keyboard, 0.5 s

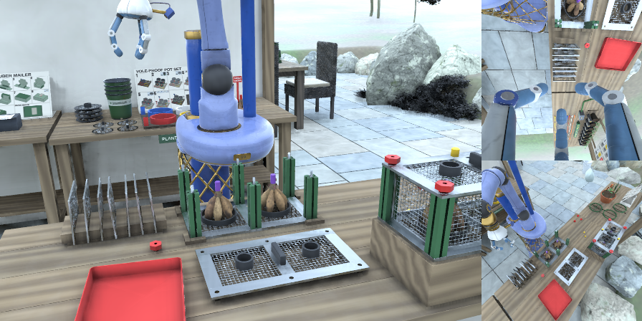R -292 96 1183, -15 98 -11, -21 -14 -97, 50, tips 0 -33 146, 28 16 147, -29 16 147. Base. Camera 584, -1 33 94, 100 3 0

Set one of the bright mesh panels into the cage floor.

> d7 f79 s43 i5 e3 l4
